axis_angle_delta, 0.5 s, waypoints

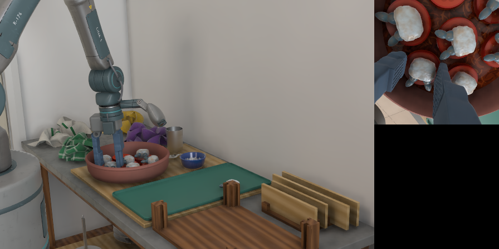R 408 187 59, 5 -4 -100, 87 -49 6, 44. Base. Camera 49 -1374 622, 33 90 -28, 93 -36 -4

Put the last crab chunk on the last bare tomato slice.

position: 6.0 -5.7 3.8; rotation: 0.01 -0.03 -1.00 9.1; gripper: 4.9
base: 0.0 0.0 0.0
